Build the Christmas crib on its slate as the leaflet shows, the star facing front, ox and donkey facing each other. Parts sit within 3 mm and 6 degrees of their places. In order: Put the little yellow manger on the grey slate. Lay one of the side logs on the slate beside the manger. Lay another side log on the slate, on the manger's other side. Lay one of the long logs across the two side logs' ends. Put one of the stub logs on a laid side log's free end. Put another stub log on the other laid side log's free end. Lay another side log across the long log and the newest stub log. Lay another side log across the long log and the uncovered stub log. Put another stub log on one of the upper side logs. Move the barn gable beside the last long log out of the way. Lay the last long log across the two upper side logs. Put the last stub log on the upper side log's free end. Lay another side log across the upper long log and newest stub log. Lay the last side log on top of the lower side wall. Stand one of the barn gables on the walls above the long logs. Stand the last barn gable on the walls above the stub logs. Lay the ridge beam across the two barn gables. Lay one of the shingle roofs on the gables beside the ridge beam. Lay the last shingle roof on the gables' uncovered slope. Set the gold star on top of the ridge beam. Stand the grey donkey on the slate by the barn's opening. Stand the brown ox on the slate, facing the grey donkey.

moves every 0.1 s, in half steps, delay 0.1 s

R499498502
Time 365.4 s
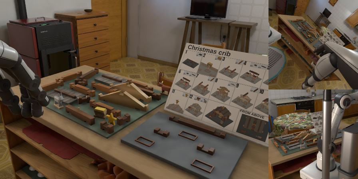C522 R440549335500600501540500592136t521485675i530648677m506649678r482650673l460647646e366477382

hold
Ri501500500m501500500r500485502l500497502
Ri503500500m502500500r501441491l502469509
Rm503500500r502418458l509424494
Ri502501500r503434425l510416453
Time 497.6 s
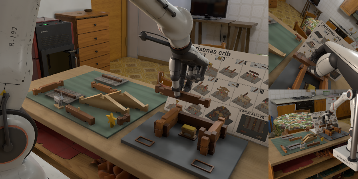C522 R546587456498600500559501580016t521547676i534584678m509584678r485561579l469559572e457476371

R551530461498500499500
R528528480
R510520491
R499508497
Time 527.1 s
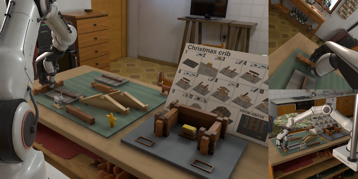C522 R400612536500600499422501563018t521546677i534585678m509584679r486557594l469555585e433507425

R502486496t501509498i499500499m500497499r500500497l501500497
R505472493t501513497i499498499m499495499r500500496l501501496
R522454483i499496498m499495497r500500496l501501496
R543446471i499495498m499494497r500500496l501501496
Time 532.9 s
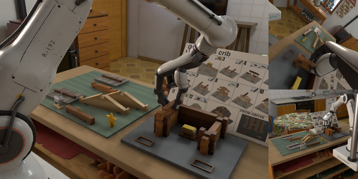C522 R534594448503600499419503559016t521547677i534584678m509584678r486561579l469559572e481490383

Rt500499500i500501500m500501500
R499500497t500499500i500502500m500502500
Rt500498500i500502500m500502500
Rt500498500i500503500m500502500
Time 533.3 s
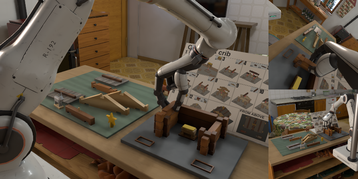C522 R534595448503600499419503559019t521545677i534585678m509585678r486561579l469559572e481490383

Rt500495500i500505500m500506500r500499502l500499502
Rt500494500i500507501m500508500r500496505
Rt500496499m500506500r500498508l500499506
Ri500502500r500499505l502496506
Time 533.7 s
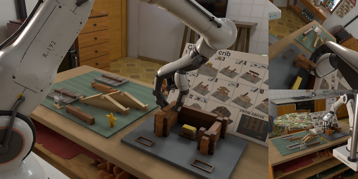C522 R534595448503600499419503559030t521540677i534591678m509591678r486559582l469558574e481490383

R498496499r500500503l501498507
R498486499r500500503l501499506
R497472501t500502500i500499500m500498500r500499506l501500505
R492460508500504500500t501503500l501500502
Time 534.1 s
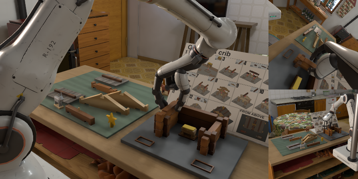C522 R534595448503600499419503559033t521539676i534593678m509594678r486558588l469555581e481490383

R482458516500510500500t500501500i500499500r500500503l500500501
R466464538500522500500t500501500i500499500m500499500
R452474556500530500500t500505499i500497499m500497499r500501498l500501498
R446484564500534500500t500501500i500499500m500499500r500500501l501500500
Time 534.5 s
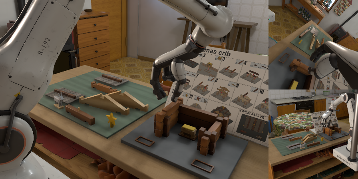C522 R530586453503600499425503566030t521541676i534592678m509592678r486557594l469555585e476486381

R446490564502536501500i500501500m500501500r500500501
R446494564504538502500t500498501
R446496564504536500500
R446498564504536500500t500499500
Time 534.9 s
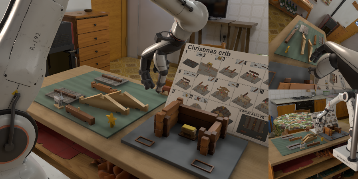C522 R519584467501600497445503583028t521542676i534592678m509592678r486557594l470555585e467482381

R446500564504536500500
R446502564503536497500
R446502564503536497500
R446504564504536500500
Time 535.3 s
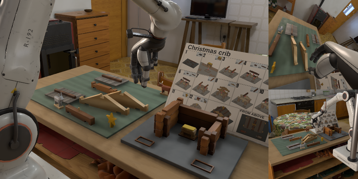C522 R508585481501600496469504595029t521541676i534592678m509592678r486557594l470555585e460480382

R446506564504536500500
R446510564504536500500
R448510560503536497500
R451510558503534497500
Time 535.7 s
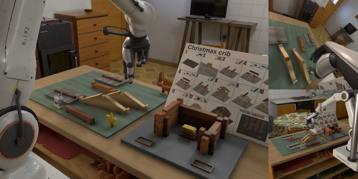C522 R497587495499600497496503600030t521541676i534592678m509592678r486557594l470555585e454479384

R454508556505530498500
R457510554504528500500
R457512549503528499500
R457514549503528499500
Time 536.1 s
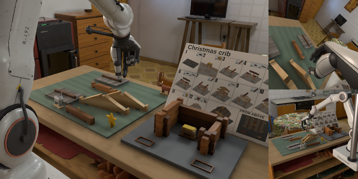C522 R487589508499600497520503598030t521541676i534592678m509592678r486557594l470555585e450480389

R459514550503528497500
R460518548503526497500
R456522551503528499500
R454530556503532499500
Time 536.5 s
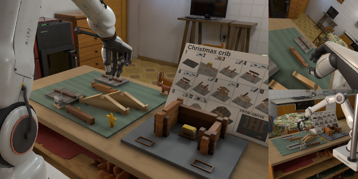C522 R479593519499600498540502592030t521541676i534592678m509592678r486557594l470555585e447484397

R455538555501532498500
R460546548501526498500
R472544536503520497500
R487534516
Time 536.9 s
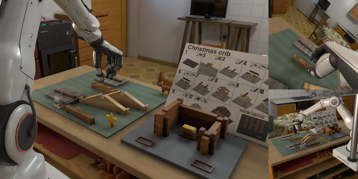C522 R469601531499600499559502580030t521541676i534592678m509592678r486557594l470555585e443491409

R494520504501504498500
hold
hold
hold
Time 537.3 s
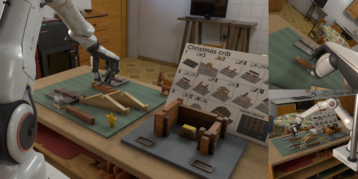C522 R467606534500600499564501577030t521541676i534592678m509592678r486557594l470555585e441495413

hold
hold
R503498497
hold
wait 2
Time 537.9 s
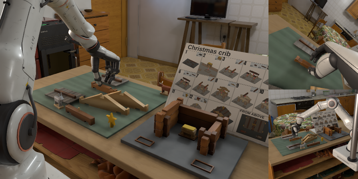C522 R468606534500600499564501577030t521541676i534592678m509592678r486557594l470555585e441495413

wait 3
R499508497502498501500
R498518495
R500524496
R501520498t500502500i500499500m500497500
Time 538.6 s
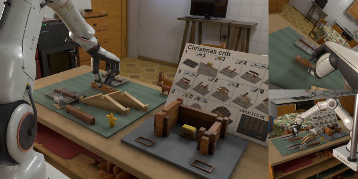C522 R467609533500600500563500578030t521541676i534592678m509592678r486557594l470555585e441495414

R501514498t500504500i500496500m500495500
R499506497t500504500m500495500
R499502497t500504500i500496500m500495500
Rt500504500i500496500m500495500
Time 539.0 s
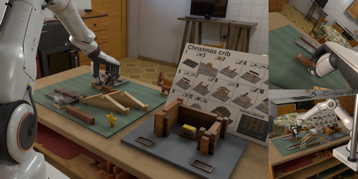C522 R467612533500600500563500578022t521544676i534589678m509587678r486557594l470555585e442496415

R502498496i500496500m500495500
Rt500499500i500496500m500500499
Rt500502499i499500500m500498499
Rt500507498i499500499m500497498r500500498l500500499
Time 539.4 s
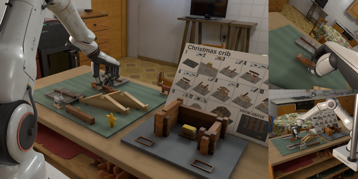C522 R467612533500600500563500578018t521545677i534585678m509584678r486557594l470555585e442496415

R501490498t501511498i499498499m499495499r500500496l501500496
R501478498t501511497i500496499m499495498r500500496
R507456490500504500500r500500496l501501496
R516436478500508500500m500494498r500500496l501501496
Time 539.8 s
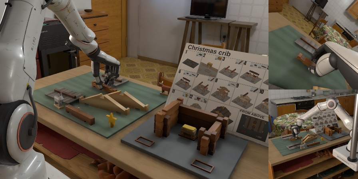C522 R467611533500600500563500578016t522548676i533586678m509584678r486557590l470555581e441496414

R533426464500514500500t500509498r500500496
R550430445500520500500r500501496l500501497
R561440433499524502500r500501496l500501497
R564450427497528501500
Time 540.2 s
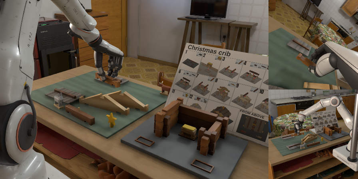C522 R474597526500600501571500571016t522547676i534585678m509584678r486557585l470557577e442489405

R567460424497530501500r499501497l500501497
R571466421498530499500
R574472419498532499500r499502498l500501498
R571476420496532498500
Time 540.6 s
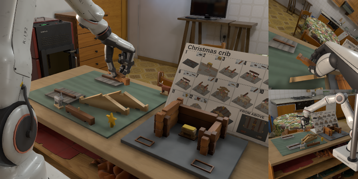C522 R488588510499600501584500554016t522547677i534585678m509584678r486558581l469558573e444482394

R572480418496532498500
R574482419497530501500r500502499l500501499
R574484419497530501500
R575486417496532498500
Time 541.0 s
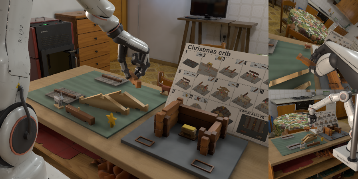C522 R501584495499600501593500536016t522547677i534585678m509584678r486560580l469559573e446478386

R575490417496534498500
R574492419498532499500
R574496419498532499500
R575496417498532499500
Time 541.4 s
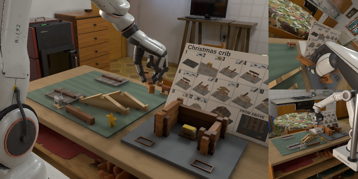C522 R519581476498600501599501510016t522547677i534585678m509584678r486561580l469560572e448477380

R575496417498532499500
R575500417498532499500
R574502419496532498500
R574504419496532498500
